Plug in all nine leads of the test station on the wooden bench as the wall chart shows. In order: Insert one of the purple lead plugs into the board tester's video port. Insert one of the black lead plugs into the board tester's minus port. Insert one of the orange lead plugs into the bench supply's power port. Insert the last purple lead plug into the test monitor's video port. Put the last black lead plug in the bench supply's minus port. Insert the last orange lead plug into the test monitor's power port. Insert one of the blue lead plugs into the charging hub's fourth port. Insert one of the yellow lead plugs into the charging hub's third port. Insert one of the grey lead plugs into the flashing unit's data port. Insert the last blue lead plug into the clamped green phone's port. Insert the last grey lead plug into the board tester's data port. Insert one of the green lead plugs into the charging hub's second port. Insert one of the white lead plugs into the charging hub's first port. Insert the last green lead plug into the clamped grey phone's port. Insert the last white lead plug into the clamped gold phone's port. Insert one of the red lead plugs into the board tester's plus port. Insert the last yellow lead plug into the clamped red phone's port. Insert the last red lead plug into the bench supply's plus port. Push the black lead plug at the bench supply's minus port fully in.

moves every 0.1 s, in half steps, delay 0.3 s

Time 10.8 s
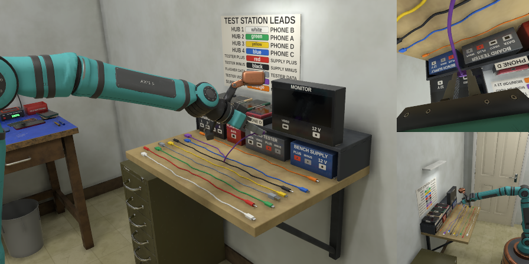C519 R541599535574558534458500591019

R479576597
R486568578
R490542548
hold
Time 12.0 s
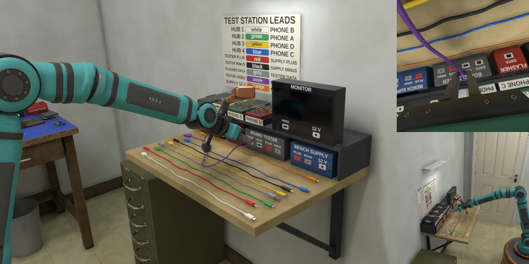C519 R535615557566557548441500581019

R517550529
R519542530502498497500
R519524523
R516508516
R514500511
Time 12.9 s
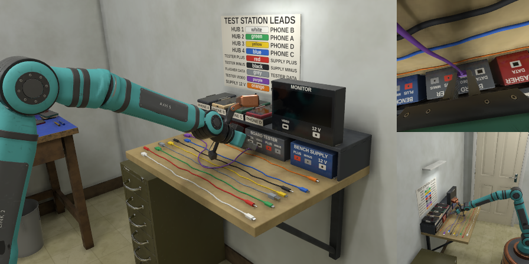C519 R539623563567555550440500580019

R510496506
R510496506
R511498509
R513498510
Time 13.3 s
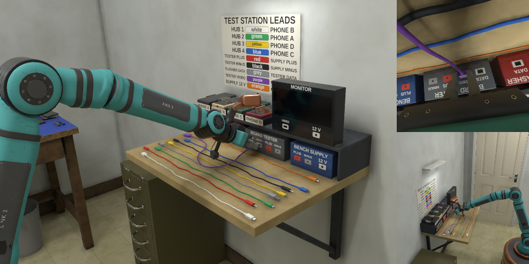C519 R541623564567556550440500580019

R514498511
hold
hold
hold
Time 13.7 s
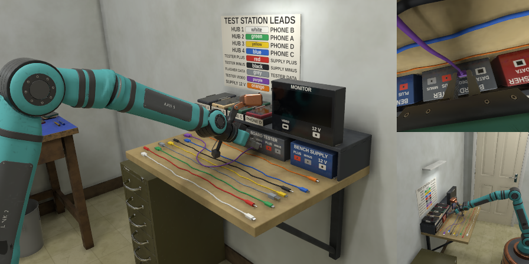C519 R542623565567556549440500580019

R501498498
R498498496
hold
hold
hold
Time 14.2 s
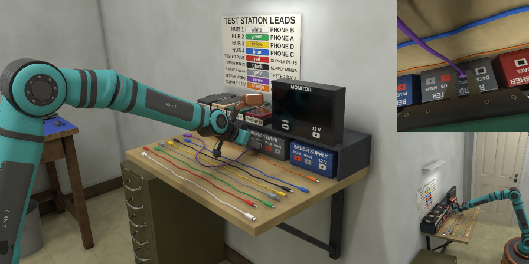C519 R543623566567556549440500580019

R497496498500502500500
R498496499500502500510
R498496499500502500509
R495494497500500500500
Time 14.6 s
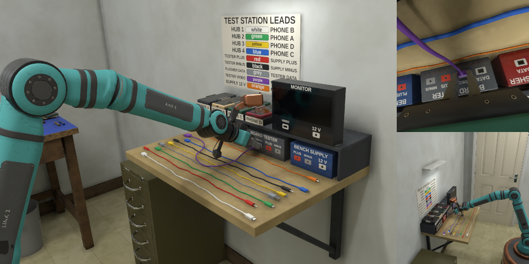C519 R543623566567555550440500580019

R480480486
R462462470
R437438453
R422422439500502500500
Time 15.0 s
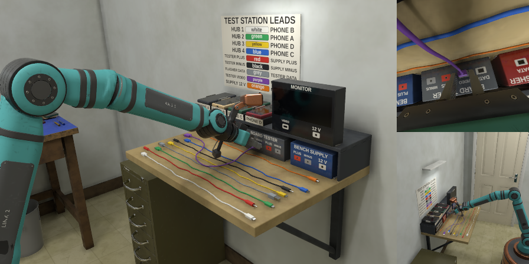C519 R543623566567555549441500581028

R426420430500508500500
R440426425500516500500
R465438423500526500490
R487448420500538500500
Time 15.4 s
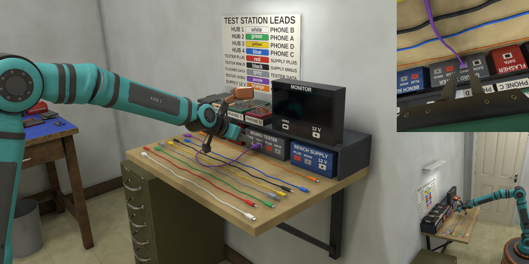C519 R533613558567555549441500581028

R506458420500546500500
R517466424501550498500
R525476431499552497500
R527482435499552497500
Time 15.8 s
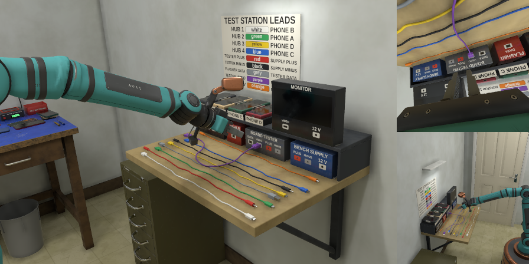C519 R527603545574555539454499589018

R529490440498552499500
R528496442498552499500
R528500445498552499500
R528502445498552499500
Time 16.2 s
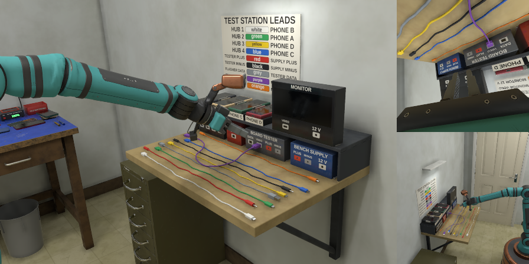C519 R531600534582555516481499598018

R529504448500552500500
R529506448500552500500
R528510449499552502500
R528510449497552501500
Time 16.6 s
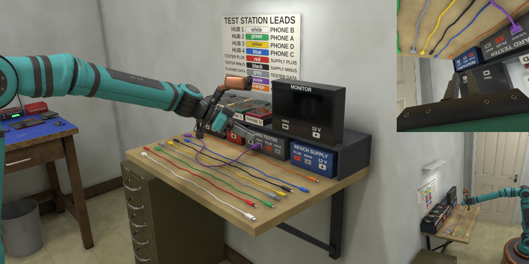C519 R536600525584554492510499599018

R527510451497554501500
R527510451497554501500
R528512449499552502500
R528512449499552502500
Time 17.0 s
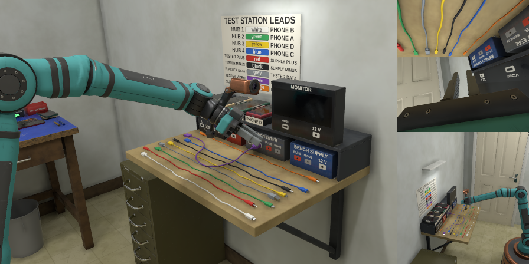C519 R540601516578555468538499592018

R529518448500552500500
R529532448500552500500
R531552449500544500500
R528576456499530502500
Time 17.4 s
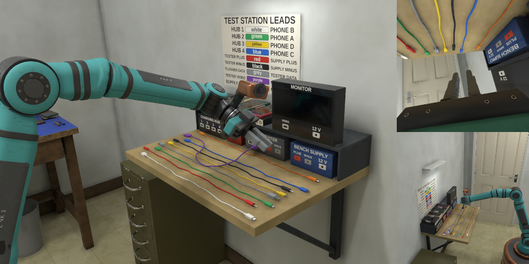C519 R545603508565555447564499577018

R522576471
R512552484
hold
hold
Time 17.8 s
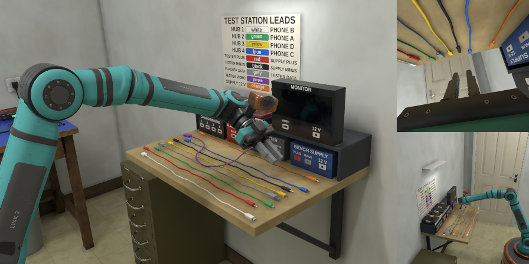C519 R550613500551555434580499560018

hold
hold
R504520489
R512542479
R514556476
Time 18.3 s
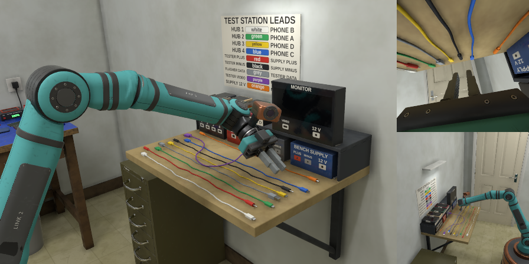C519 R551617499550555433580500560018

R513554482
R505540487
R502528492
R500514496
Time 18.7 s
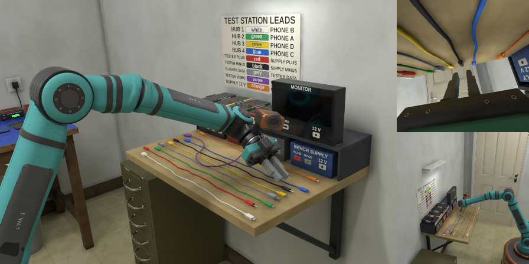C519 R553624496550555433580500560018

R498508499
hold
hold
hold
